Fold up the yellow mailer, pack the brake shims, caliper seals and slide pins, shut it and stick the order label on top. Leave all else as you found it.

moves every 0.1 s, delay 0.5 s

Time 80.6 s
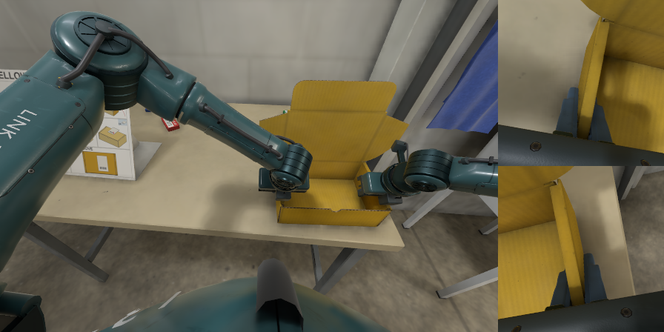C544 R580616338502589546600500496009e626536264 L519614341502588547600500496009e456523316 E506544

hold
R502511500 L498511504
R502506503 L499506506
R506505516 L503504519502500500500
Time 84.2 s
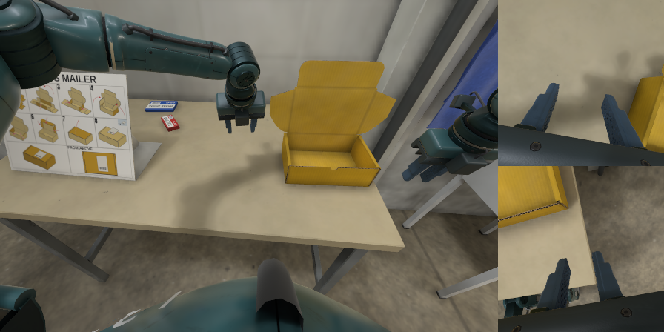C544 R591585323502598521600500492029e630527249 L490585373495591542599500512058e432515313 E506544

L491501506
hold
hold
L500500499
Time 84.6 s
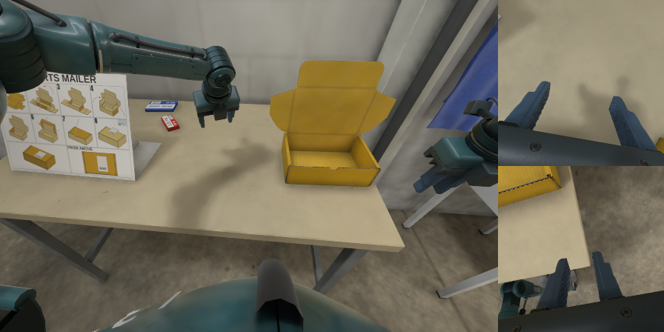C544 R592584316502598518600500492029e632530243 L471586386481586547593500537074e427516312 E506544

L499500499
L496500499 B501499498
L494501498500499500500 B501499496
L493501498 B501499494
L491500497500499500500 B502498493
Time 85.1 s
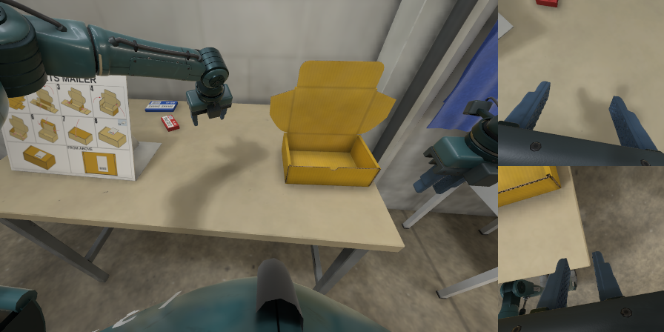C544 R592584317502598518600500492029e632530244 L467587389478585548591500543074e426517313 E506544

L488500496500498500500 B502498492
L486501495500498500500 B502497491
L484500494500498500500e489495495 B503497489
L482499494500497500500e489494494 B503496487
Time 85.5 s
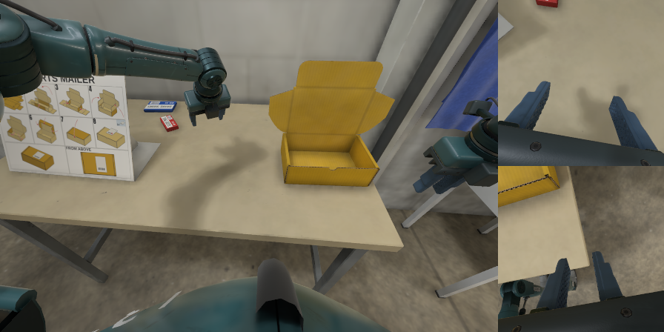C544 R592584317502598518600500492029e632530244 L465587388477585548590500543074e425517312 E506544

L481500494500497500500 B504496486
L478501492500497500500 B504496485
L477500491500497500500 B504496484
L476500490499497500500 B504495483
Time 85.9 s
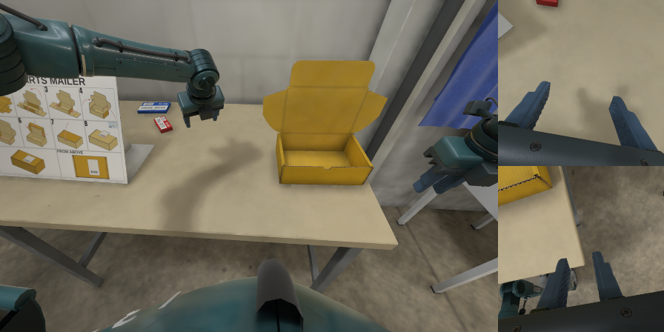C545 R592584316502598518600500492029e632530244 L460587386476585547589500545074e421517311 E506544

R500500500 L475500489500496500500 B505495482
L473500488500496500500 B505495481
L472501487500496500500e480497487 B505495480
L471500487500496500500e481497486 B505494479
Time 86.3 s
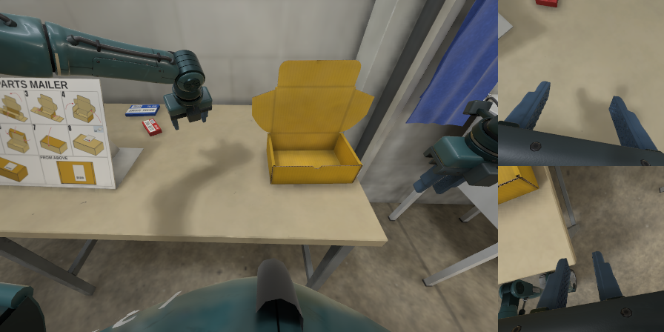C544 R592584317502598518600500492029e632530244 L452586383474585547587500549074e414515308 E506544

L470499486500495500500e479499485 B505494478
L470500484499495500500e478501484 B506493477
L469501483499495500500e478502482 B506493476
L469501483500495500500e478502480 B506493476
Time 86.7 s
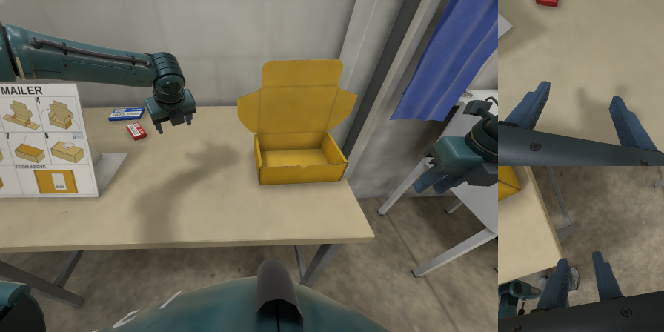C544 R592584317502598518600500492029e632530244 L441587378472585545585500553074e405515303 E506544

L469500482500495501500e477504479 B506494476
L469500481500495501500e477506478 B506494476
L469501480500495500500e477508476 B506493476
L469500479500495500500e478508475 B506493475
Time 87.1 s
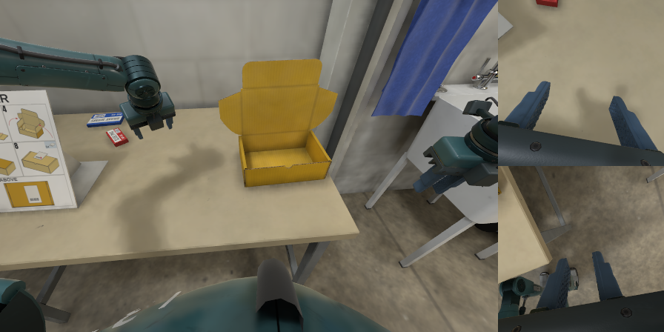C544 R592584317502598518600500492029e632530244 L428587372469585543581500559074e396514297 E506544

R500500500 L469499479500495500500 B506493475
L469500479499495500500 B506493475
L470501478499495500500 B507493476
L472500478500495500500 B507493476
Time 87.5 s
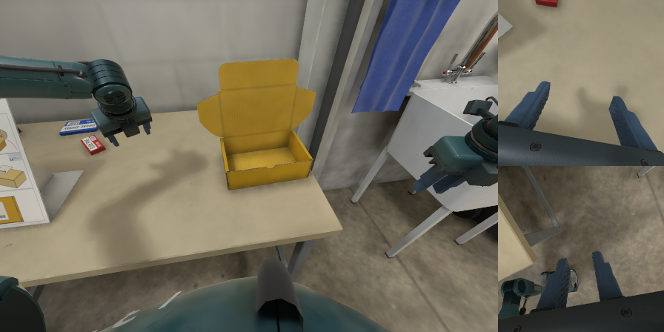C544 R592584317502598518600500492029e632530244 L414586364466585541576500564074e386516288 E506544

L472501478500495500500 B506493476
L473500478500496501500 B505494477
L474500478500496501500 B505494477
L475501479500495500500 B506494478
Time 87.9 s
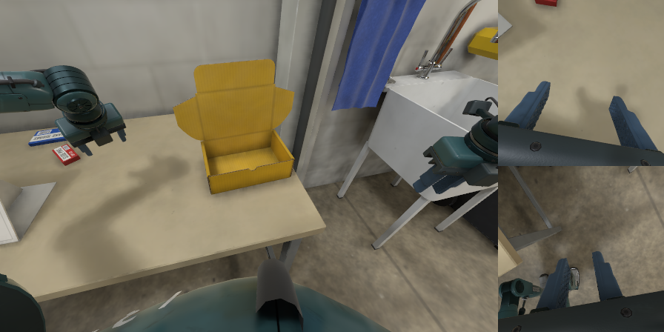C544 R592584317502598518600500492029e632530244 L401586355463585538571500570074e377521276 E506544

L477500479500495500500 B506494479
L478500479500496500500 B505494479
L478500479500496500500e499536477 B505495480
L479500480500496501500 B505495481
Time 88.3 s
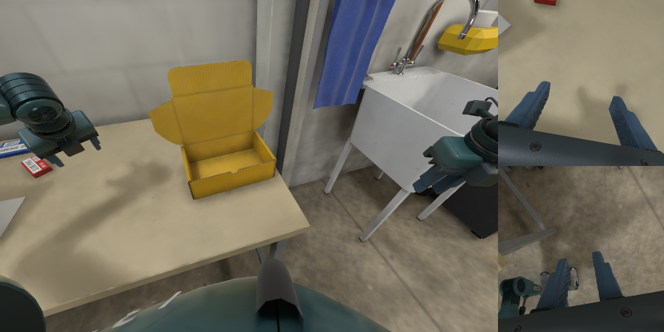C544 R591584317502598518600500492029e632530244 L388586345461585535567500575074e369531263 E506544

L482501482500497501500 B505495482
L483501482500497500500 B504495483
L484500483500497500500 B504496485
L485500484499497500500 B503496486
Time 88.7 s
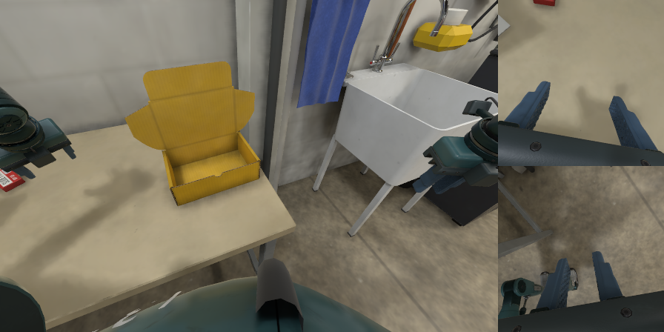C545 R592584317502598518600500492029e632530244 L378587336459585533561499579074e366545251 E506544

L486500486500497500500 B503496487
L489500487500497500500e504515490 B503497488
L491500488500498501500 B503497490
L491500490500498501500 B502498491
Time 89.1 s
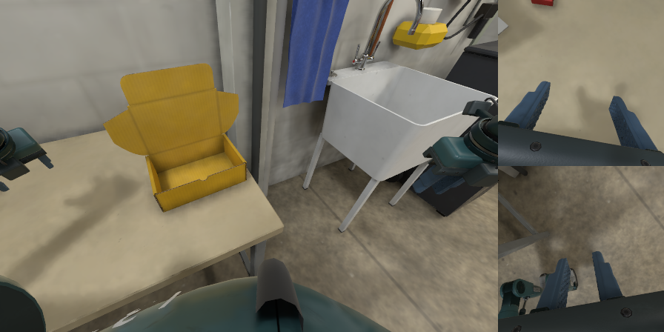C544 R591585317502598518600500492029e632530244 L370587327457585531557499582074e367559243 E506544

L493500491500498500500 B502498493
L494500493 B502498494
L495501495 B501499495
L497500497500499500500 B501499497
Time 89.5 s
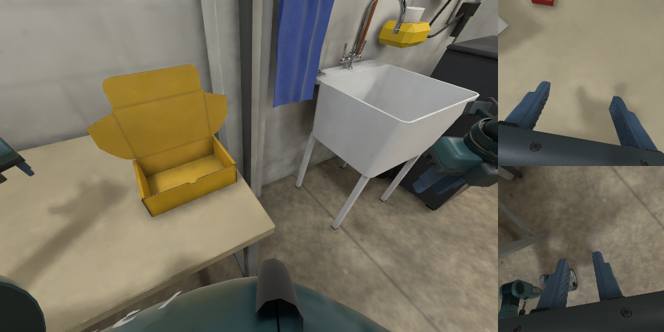C544 R591584317502598518600500492029e632530244 L364587321456585529554500584074e368565237 E506544

hold
hold
hold
hold
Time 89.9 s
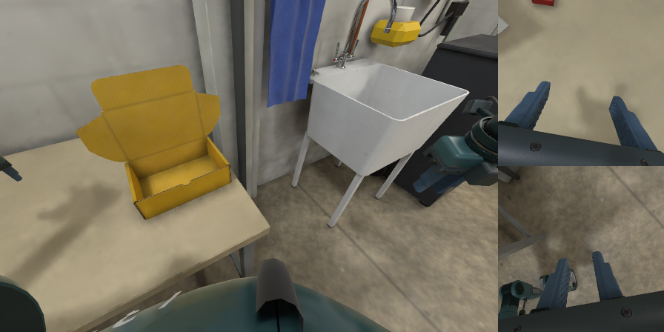C544 R592584317502598518600500492029e632529244 L361586317455585528552500585074e370568234 E506544

E504500
E523500
E553500
E587500
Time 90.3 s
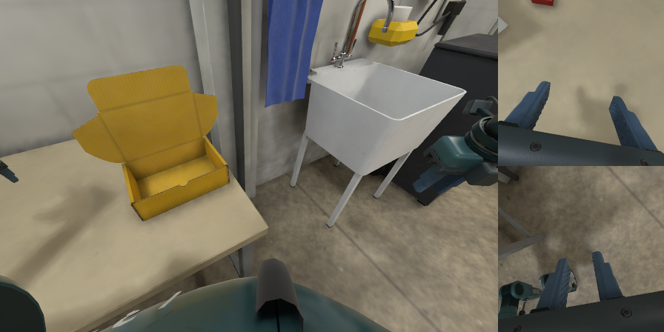C545 R591584317502598518600500492029e632529244 L360586316455585527551500586074e370568233 E506544

E614500
E627500
E623500
E604500
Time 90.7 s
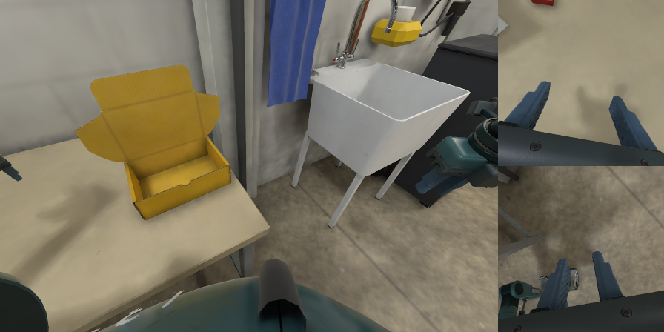C544 R594584314502598518599500489029e632529241 L363586320456585528553500585074e370568237 E507544

E571500
hold
hold
hold
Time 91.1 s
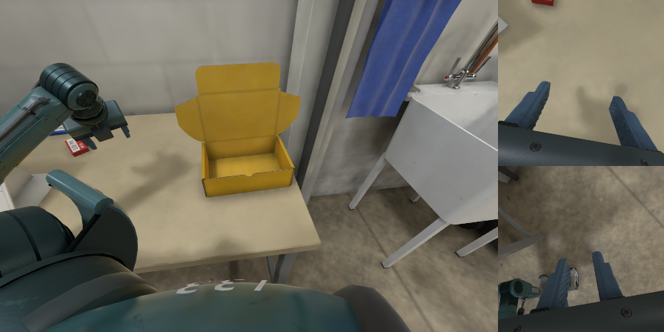C544 R620584267509598515586500449029e624529184 L412586368472585544584500555074e385568290 E532544

hold
hold
hold
L497501503
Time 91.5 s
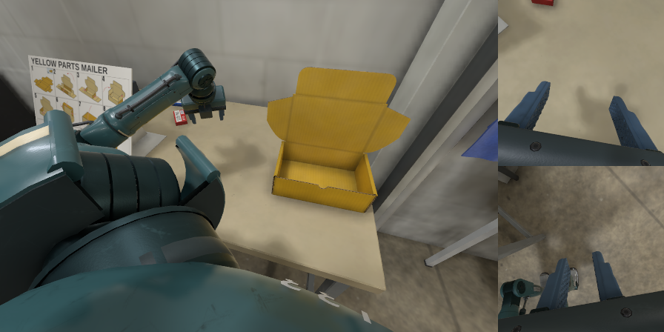C544 R625584221514598511562500421029e600529142 L468586390489585552598500521074e414568327 E553544

L485507518501498500500e492490496
L472513535501497500500e489485495
L466516543502497501500
L465516545503496501500
L465515545503496500500e502498503
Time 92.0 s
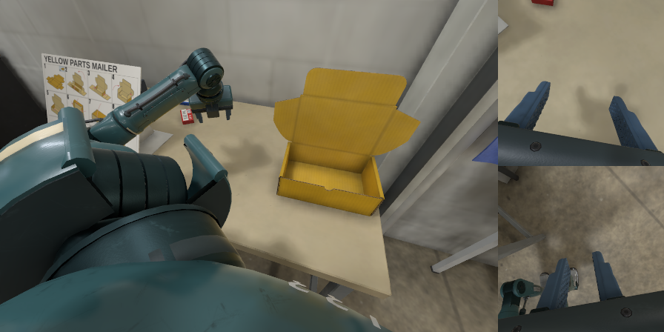C544 R625584219514598510560500420029e598529140 L471586391490585552598500519074e416568328 E554544

L465515545502496500500e505497507
L465516545502496500500e507494510
L465516545503496501500e508489513
L465516545503496501500e511486516
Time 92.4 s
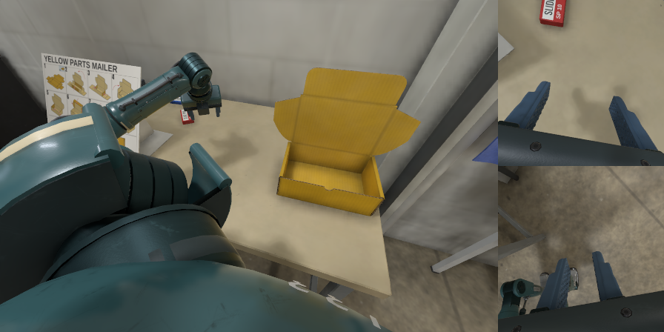C544 R625584219514598510560500420029e598529140 L459592405487584553597500523074e412564327 E554544

L467515541502497501500e513477520
L479509526502498500500
L493502509
hold
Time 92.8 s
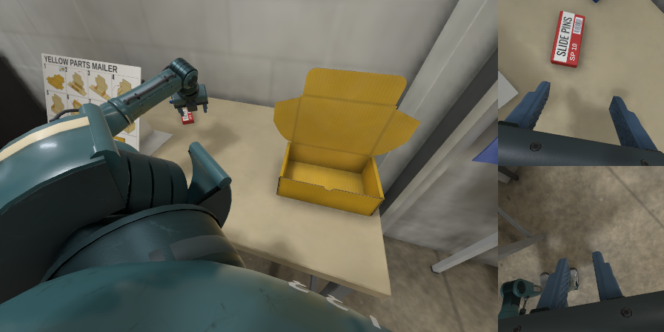C544 R625584219514598510560500420029e598530140 L443599424484583554596500529074e414562330 E554544

hold
L498506504
L497511508e506486508
L496513509e508482511
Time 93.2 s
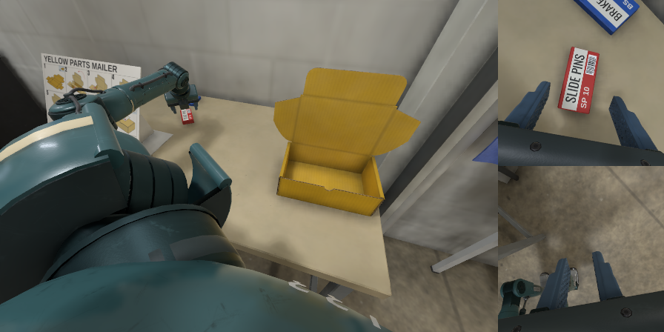C545 R625584219514598510560500420029e598529140 L432604438481581555594500533074e419555336 E554544

L496512508e508485508
L497510507
L498508506
L498508505
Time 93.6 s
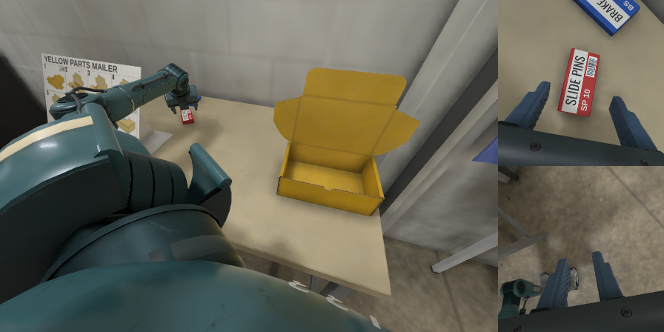C544 R625584219514598510560500420029e598529140 L432606439481581556594500533074e419554337 E554544

L498507505
L498506505
L498506504
L498507504
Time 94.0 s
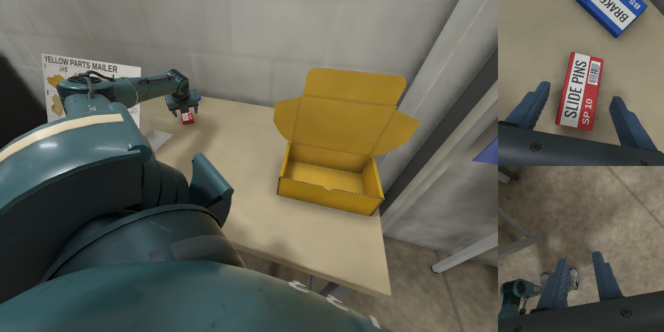C544 R625584219514598510560500420029e598529140 L430611443481581556594500533074e423548341 E554544

L498507505
L498507505
L499507504e511500506
L499504503e507501503
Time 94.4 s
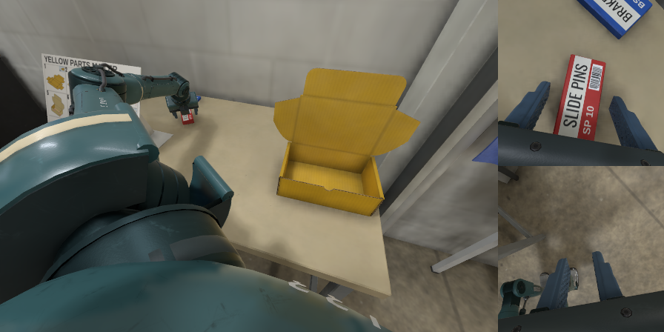C544 R625584219514598510560500420029e598529140 L429613445481581556595500533074e427545344 E554544

L499504502500500500468e503502501
Le500501500
hold
L503503502
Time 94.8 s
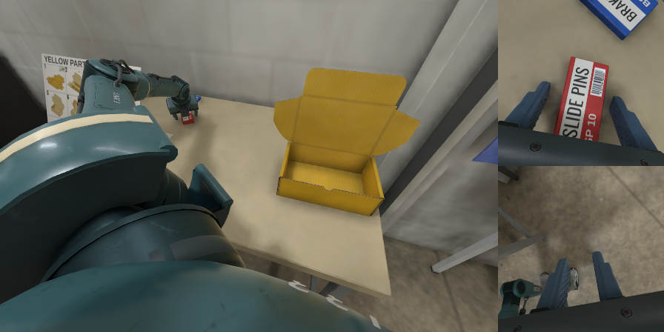C544 R625584219514598510560500420029e598529141 L428616447481581556595500533074e431543347 E554544

hold
hold
hold
L502503501500501498492
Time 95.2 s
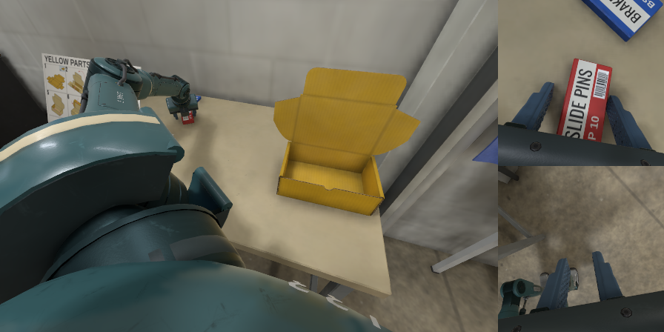C544 R625584219514598511560500420029e598529141 L427616447479581555594501534061e433543348 E554544

hold
hold
hold
hold
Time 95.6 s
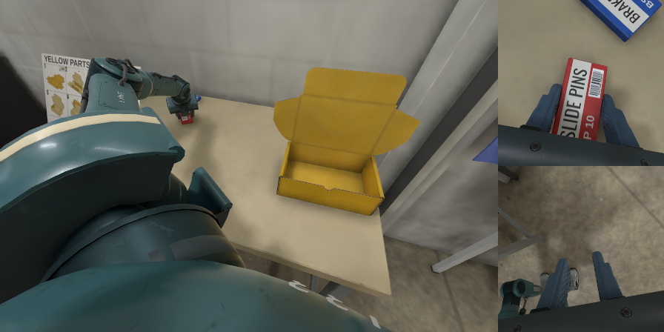C544 R625584219514598511560500420029e598529141 L428616447479581555594501533047e433542348 E554544

hold
L504495497500501499505
L505486494
L503479492e477507486
L504477491e481505488
L505480491e484503489
L507483488500501500500e484503489
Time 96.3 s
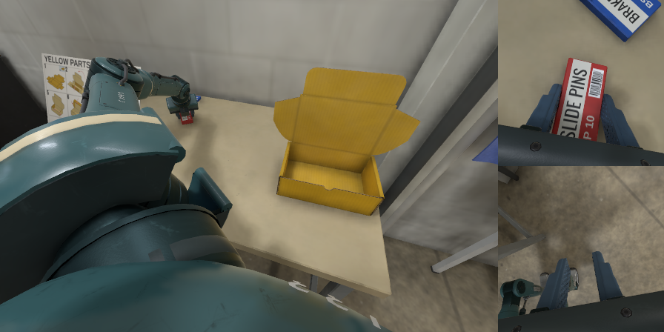C544 R625584219514598511560500420029e598529141 L428616448480581555594501533047e433543348 E554544

L515480479499504500500e480507483
L525476470498507500500e479511481
L533477464498509500500
L537480460497509500500
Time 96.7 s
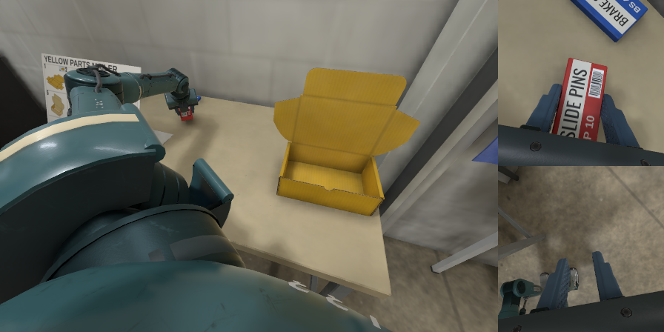C544 R625584219514598510560500420029e598529140 L430609444481581555595500533047e425546343 E554544

L538482458497509500500
L539483458497510499500
L539484458496510499500e494505492
L540483457496510500500e497504496
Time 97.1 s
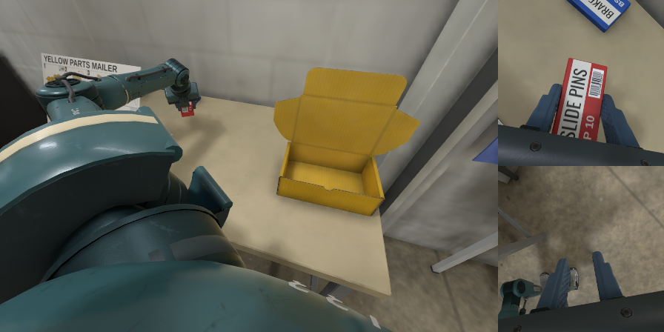C544 R625584219514598510560500420029e598529140 L436600435484582555596501527047e417548336 E554544

L540483457496510500500e499501499
L539483457496510500500e503500503
L540483457496510500500e505499506
L540483457496510500500
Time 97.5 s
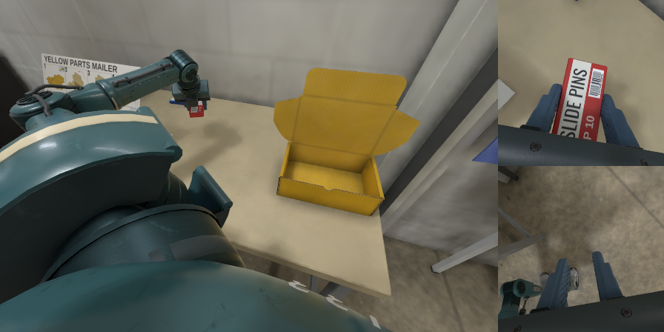C544 R625584219514598510560500420029e598529140 L452592418491584554599501514047e411551329 E554544

L540483457496510499500
L540484457496510499500
L542487458497510500500
L545490460497510500500
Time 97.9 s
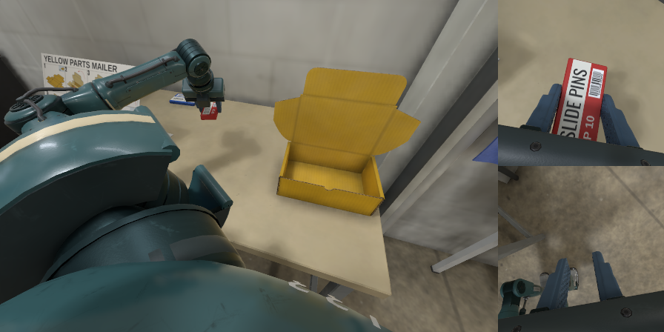C544 R625584219514598510560500420029e598529140 L468584400499586551600502500047e410552328 E554544

L548496463497507500500
L550501467497504500500
L551506472
L552509474498502500500
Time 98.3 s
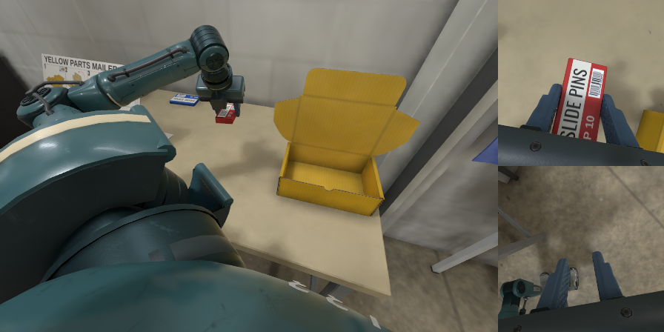C544 R625584219514598510560500420029e598529140 L485577382506588546599500486047e414549333 E554544

L552511476e555478522
L552512477499501500500
L552511477
L551512477499501500500
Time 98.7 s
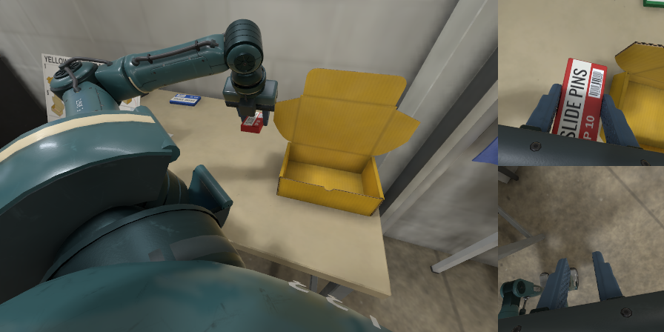C544 R625584219514598510560500420029e598529140 L505575366510590543597500476047e426541344 E554544

L552511477499502500500
L552511477e559493498
L553511477499501500500e557495494
L549510479499501500500e553498490
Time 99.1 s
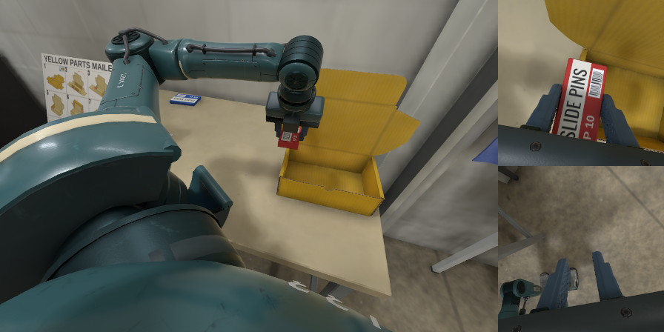C544 R625584219514598510560500420029e598529140 L528579356511591541597500474047e450532354 E554544

L530506487
L510502495
hold
L499499501
